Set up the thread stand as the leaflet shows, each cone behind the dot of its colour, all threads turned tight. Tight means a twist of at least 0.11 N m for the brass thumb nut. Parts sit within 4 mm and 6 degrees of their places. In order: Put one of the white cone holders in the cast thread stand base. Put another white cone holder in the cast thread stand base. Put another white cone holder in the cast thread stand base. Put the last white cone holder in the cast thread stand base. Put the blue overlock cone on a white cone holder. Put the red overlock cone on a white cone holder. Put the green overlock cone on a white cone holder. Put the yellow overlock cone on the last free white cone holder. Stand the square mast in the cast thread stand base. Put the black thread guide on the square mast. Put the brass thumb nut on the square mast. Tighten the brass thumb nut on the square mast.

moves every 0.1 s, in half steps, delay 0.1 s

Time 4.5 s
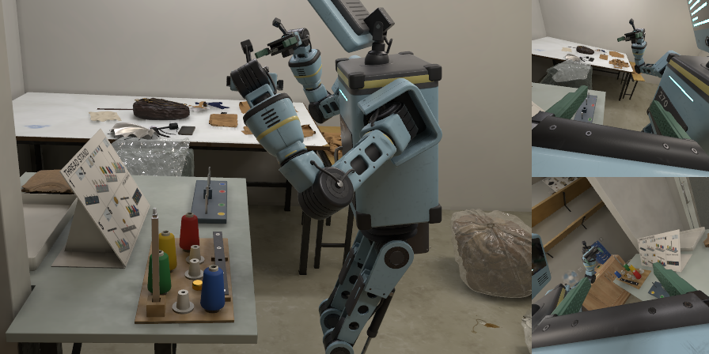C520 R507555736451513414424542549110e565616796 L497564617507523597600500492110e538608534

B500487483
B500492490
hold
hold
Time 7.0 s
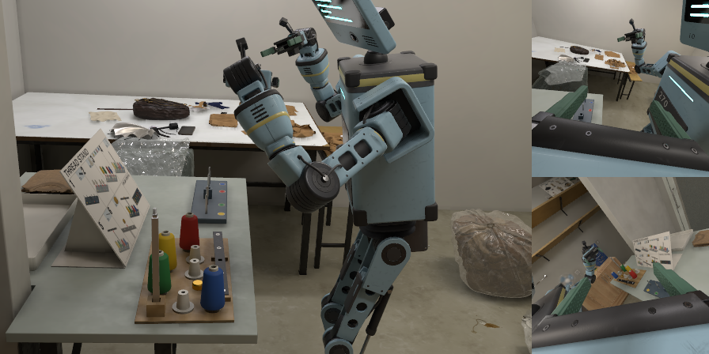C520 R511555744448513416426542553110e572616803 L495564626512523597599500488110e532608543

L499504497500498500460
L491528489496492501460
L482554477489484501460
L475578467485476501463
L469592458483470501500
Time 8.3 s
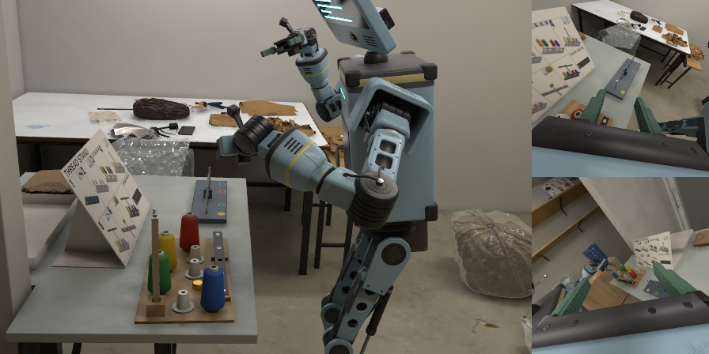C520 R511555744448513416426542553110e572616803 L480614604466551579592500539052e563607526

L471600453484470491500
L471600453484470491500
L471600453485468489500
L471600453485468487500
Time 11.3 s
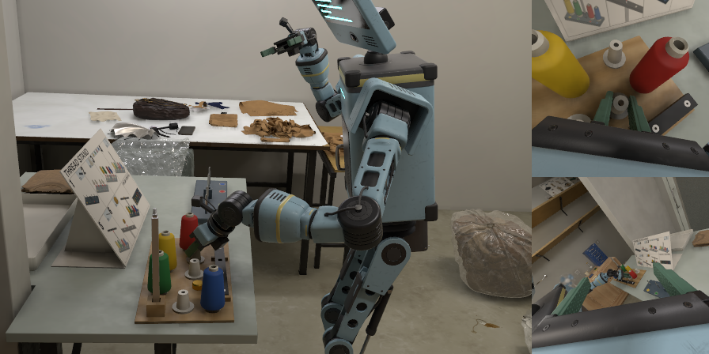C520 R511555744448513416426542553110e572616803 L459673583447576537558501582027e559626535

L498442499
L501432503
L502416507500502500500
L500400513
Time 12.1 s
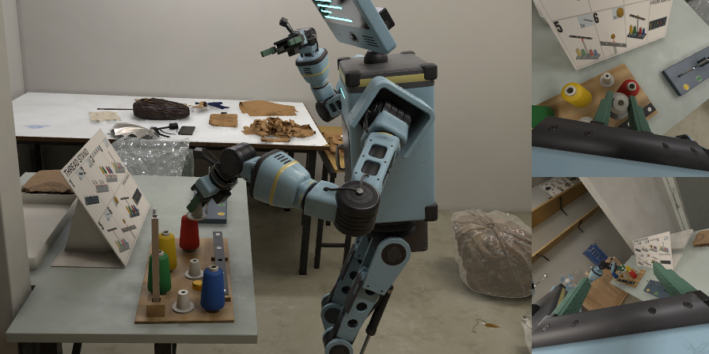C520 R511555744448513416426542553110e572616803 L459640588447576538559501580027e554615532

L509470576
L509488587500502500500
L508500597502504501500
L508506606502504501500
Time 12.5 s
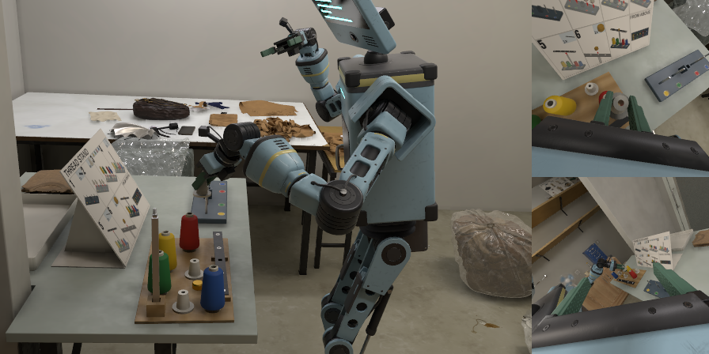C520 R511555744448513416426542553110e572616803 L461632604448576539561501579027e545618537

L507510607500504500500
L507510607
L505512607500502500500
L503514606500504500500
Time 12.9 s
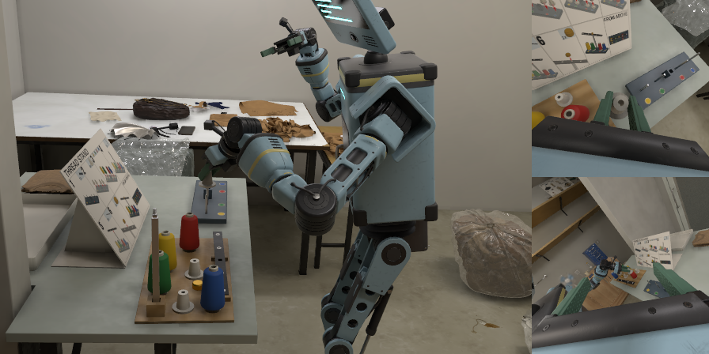C520 R511555744448513416426542553110e572616803 L462634627449576540563501578027e534625551

L503516606
L503516608502502501500
L501516608502504501500
L501516606
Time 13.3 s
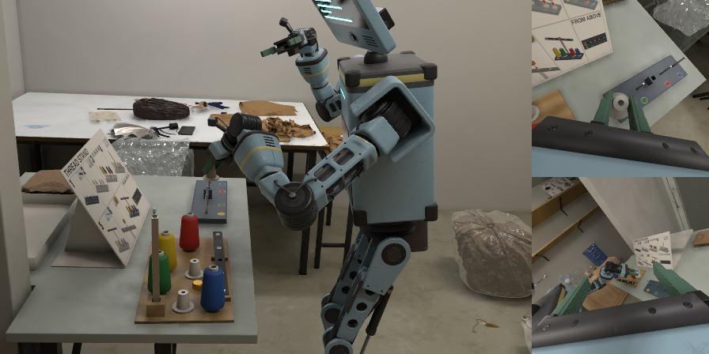C520 R511555744447513416426542553110e572616803 L463638651450576542564500577027e524630568

L501516606500502500500
L501516606500502500500
L501516606500504500500
L501518606
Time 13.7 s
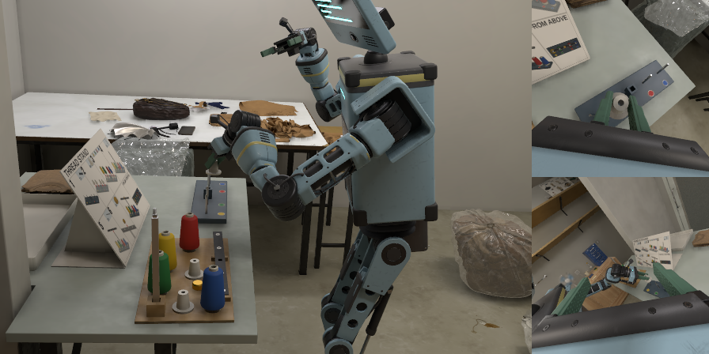C520 R511555744447513416426542553110e572616803 L463642674452576543566500575027e518632587

L501516608502502501500
L501518608502504501500
L501516606
L501516599500502500500
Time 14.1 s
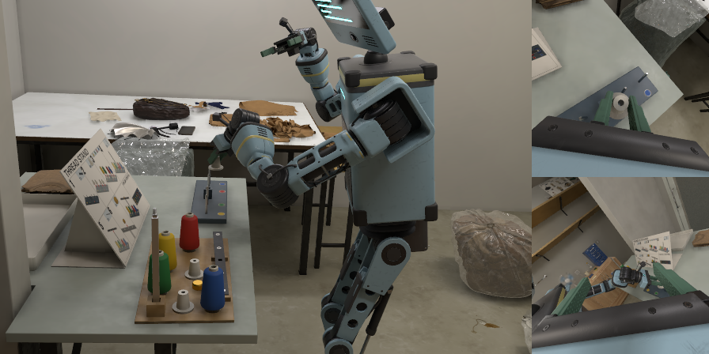C520 R511555744447513416426542553110e572616803 L463646698453576544568500573027e515631607

L502514583500502500500
L500508559e493474542
L500504527502502501500e491478516
L500500506
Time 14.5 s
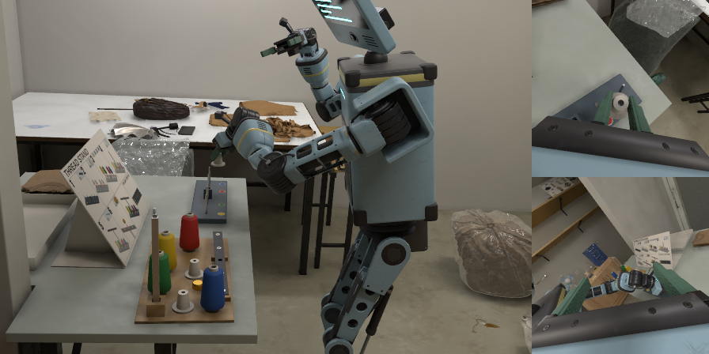C520 R511555744448513416426542553110e572616803 L463649716453576544569500573027e515627622

hold
hold
L483502520498500499500e486474517
L467502538e479446533
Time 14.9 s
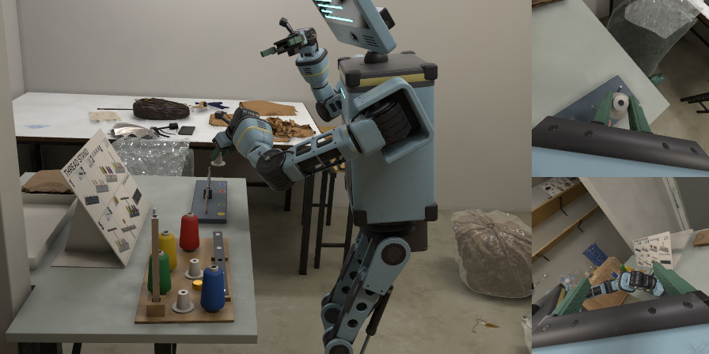C520 R511555744448513416426542553110e572616803 L463649717454576545570500572027e514626622

L462502540498500499500e483442539
L468502534e492452537
L481512519e496474524
L494514506e498490508
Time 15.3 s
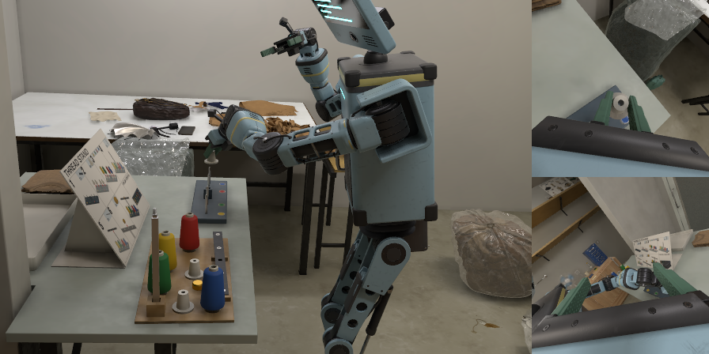C520 R511555744447513416426542553110e572616803 L456650725454577544569500572027e511615630

L498518499
L500518500
L500520500
L500520500
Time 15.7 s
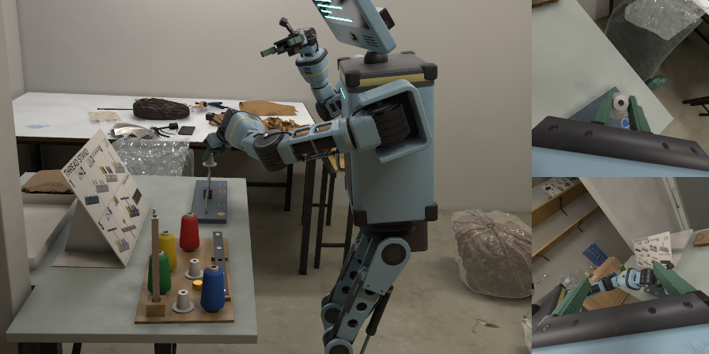C520 R511555744448513416426542553110e572616803 L455653726454577544569500572027e511614631

L500526500
L500532500
L500540500
L502546501
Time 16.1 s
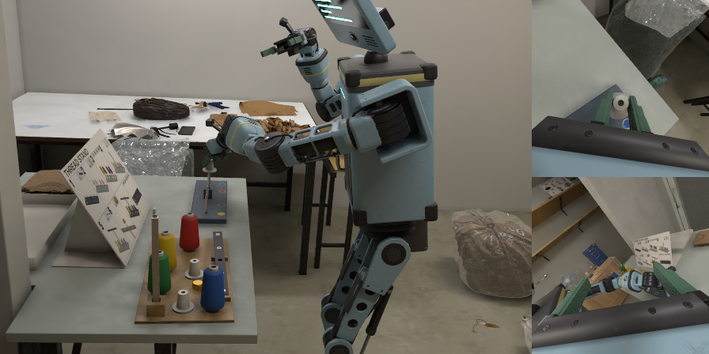C520 R511555744448513416426542553110e572616803 L455659726454577544569500572027e513616632

L502548501
L500540500
L500530500
L500520500
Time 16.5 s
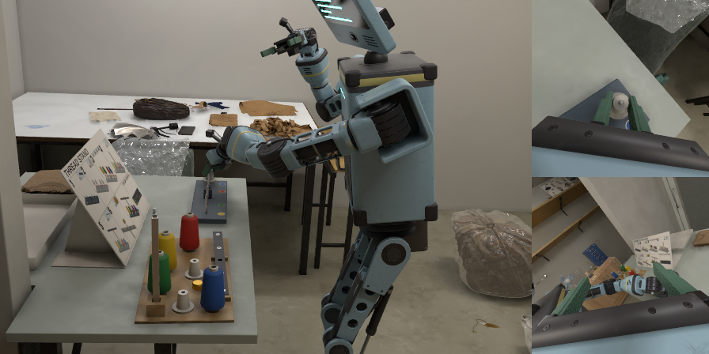C520 R511555744448513416426542553110e572616803 L455669726454577544569500572027e515620633

L501510498
L501504498
hold
hold
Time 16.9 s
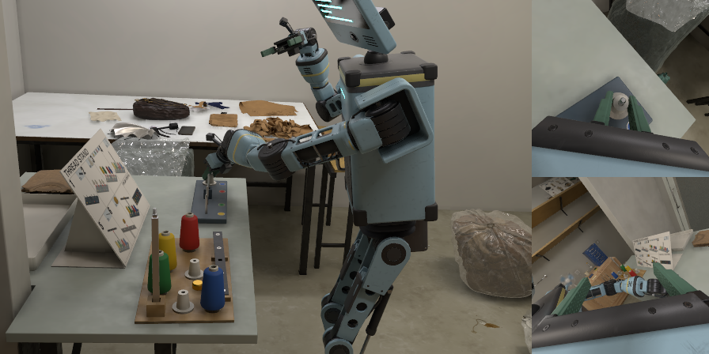C520 R511555744448513416426542553110e572616803 L455671726453576545570501572027e516621633

L500504500499500497518
hold
hold
hold
L500498500
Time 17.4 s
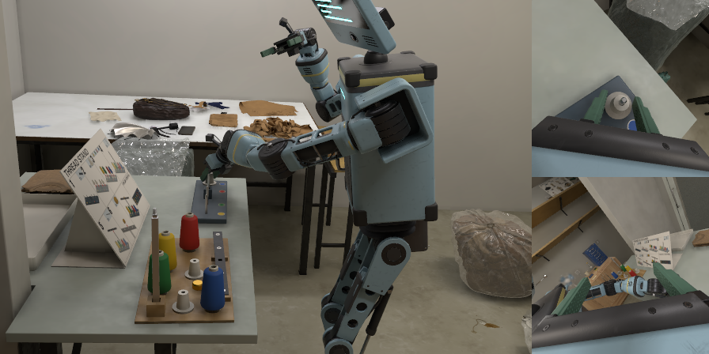C520 R511555744448513416426542553110e572616803 L455672726454577544570500572045e516621634

hold
hold
L509484490500500500508
L519468479
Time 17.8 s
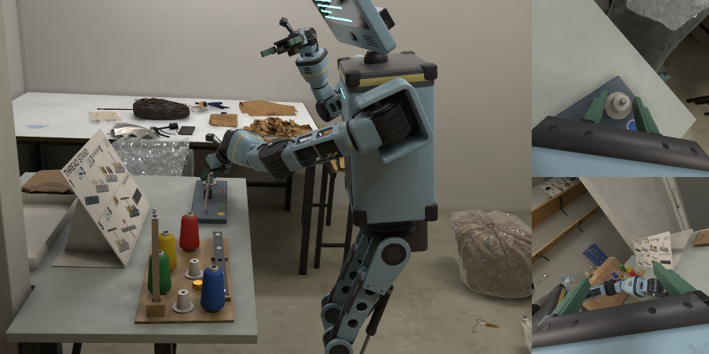C520 R511555744448513416426542553110e572616803 L455671726454577544570500572045e516621634

L523460474
L524458476
L524456476
L526454471500498500500
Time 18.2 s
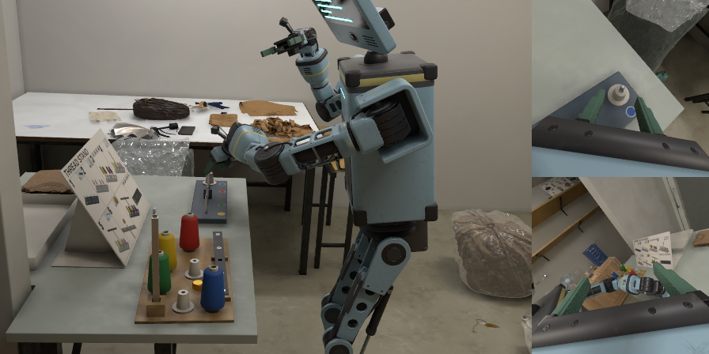C520 R511555744448513416426542553110e572616803 L460662720454577544570500572053e513621625

L532448454500496500500
L536442434500494500500
L532450414500492500500
L525464403500492500500
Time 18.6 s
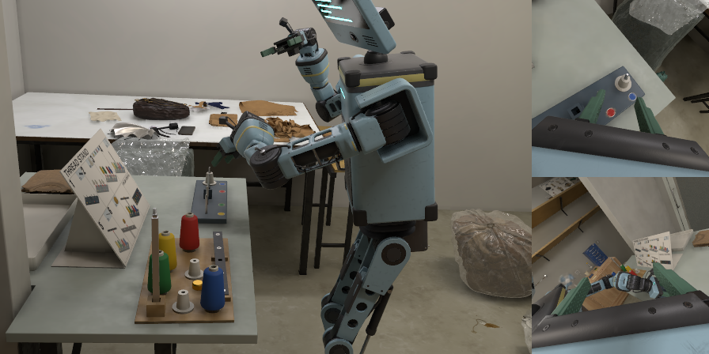C520 R511555744448513416426542553110e572616803 L468650709452577543567500574053e510621613

L517484396501492498500
L508500391501490498500
L502510389498490499500
L498514390498492499500
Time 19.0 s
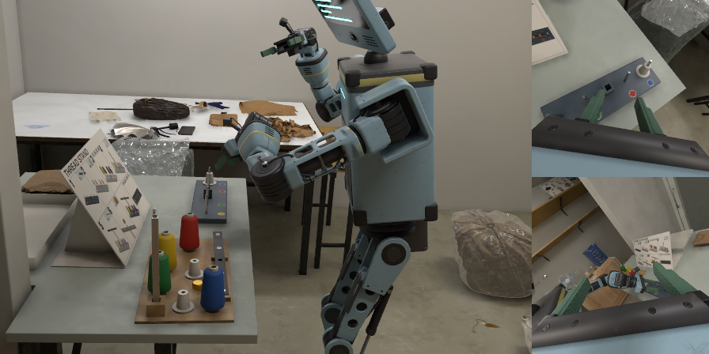C520 R511555744448513416426542553110e572616803 L471647686449576540562500579053e510622593

L498516390500492500500
L498516390500492500500
L498516390500492500500e540490402
L498518390501492498500e546484404
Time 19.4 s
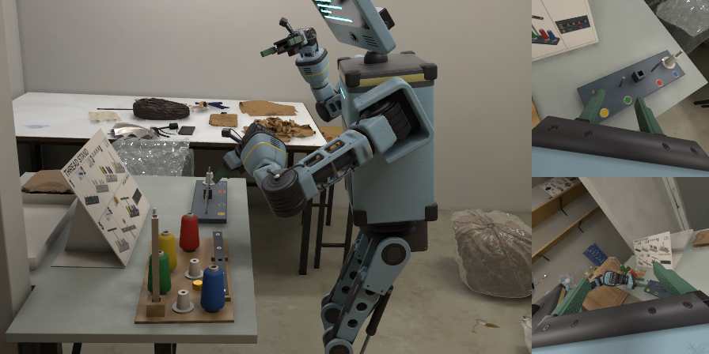C520 R511555744448513416426542553110e572616803 L471650662447576537557500582053e518623571

L496516389501490498500e552482410
L495514391500490500500e558478414
L497516392500492500500e562472419
L500516391500492500500e565468422
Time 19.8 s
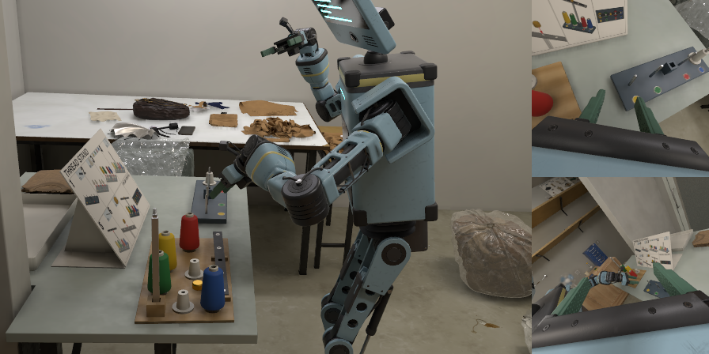C520 R511555744448513416426542553110e572616803 L471654638444576533551500586053e529619551

L498514390500492500500e565464429
L497518392500492500500e565462437
L495516391500492500500e564456445
L496516389500492500500
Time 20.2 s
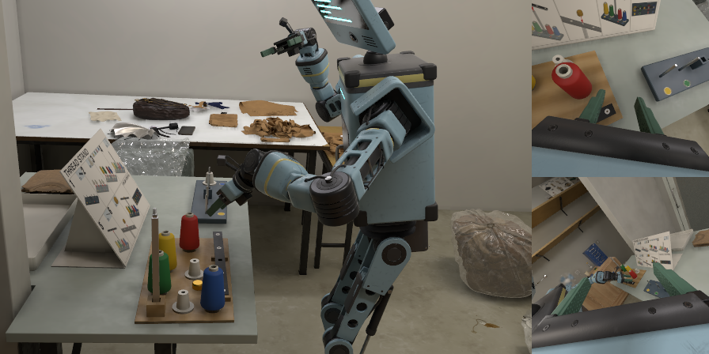C520 R511555744448513416426542553110e572616803 L470657614442576530546500589053e544612535

L498516390500492500500
L495518391500490500500
L495518391500490500500
L495518391500492500500
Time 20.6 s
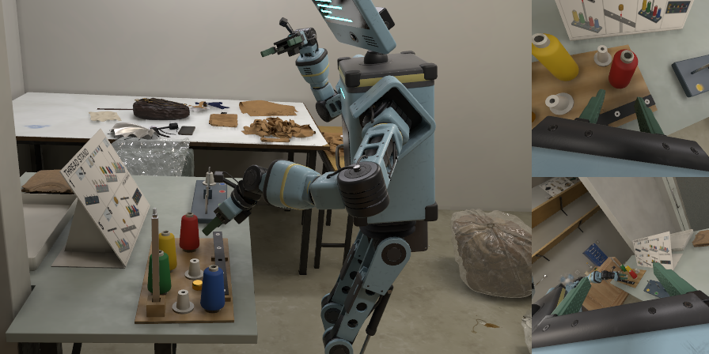C520 R511555744448513416426542553110e572616803 L470660589440576526540500592053e557602526

L495516391500492500500
L496518396500492500500
L496514415500492500500
L497510438
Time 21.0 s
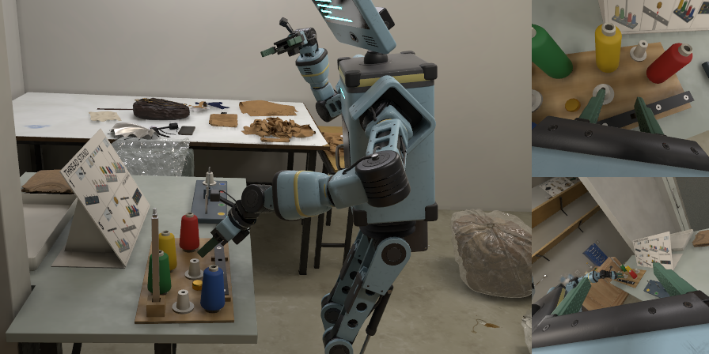C520 R511555744448513416426542553110e572616803 L469664566439576523534500594053e566594522

L498504468
L499502491
hold
L500500500500498500500
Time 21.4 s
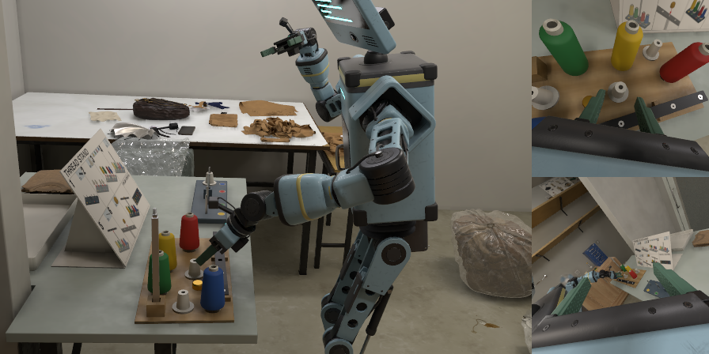C520 R511555744448513416426542553110e572616803 L469665560439576522533500594053e568592522

hold
hold
L490514505
L479526508
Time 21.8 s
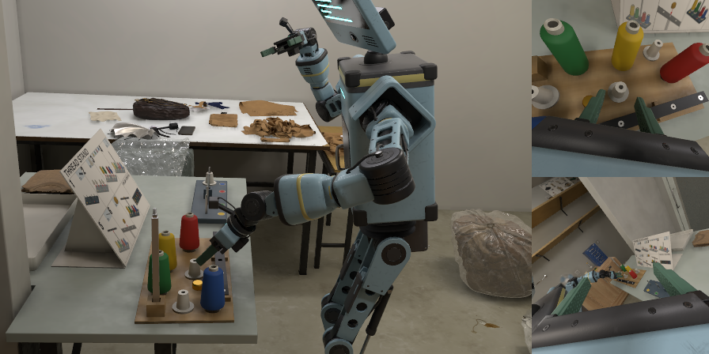C520 R511555744448513416426542553110e572616803 L469665560438576521532500595053e568592522

L472534510
L470534507497500501500
L474530508
L479524506
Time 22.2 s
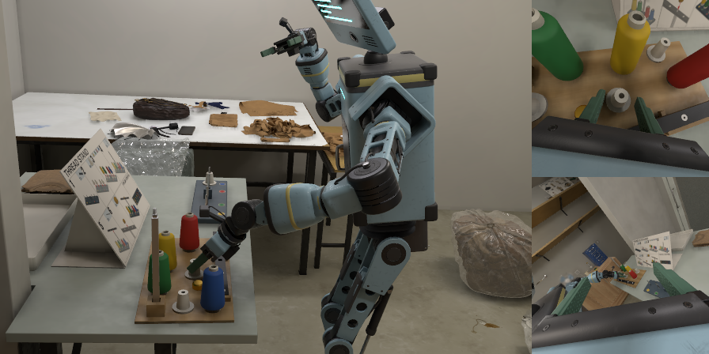C520 R511555744448513416426542553110e572616803 L463672562438576521532501595053e562599524

L487514502e485506506
L496504501
hold
hold
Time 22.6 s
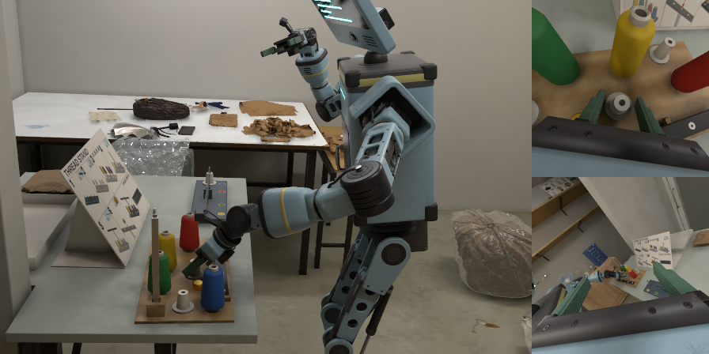C520 R511555744448513416426542553110e572616803 L460675563438576521532501595053e559601525

L500500500500500500460
L500500500500500500460
L500500500500500500460
L500500500500500500468
